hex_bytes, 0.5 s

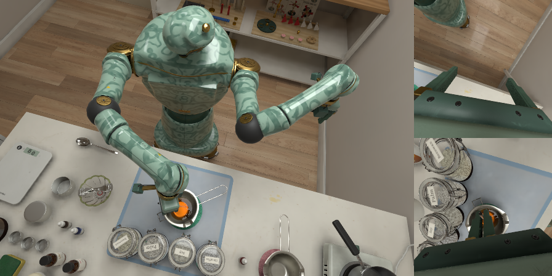R -78 773 128, -17 97 -16, -30 10 95, 5. L 427 673 430, 0 100 0, 100 0 -8, 110. Base. Camera 913, 8 89 44, 100 -9 0

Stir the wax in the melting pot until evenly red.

9B269F878800800800FFF800800800800800800000800800800
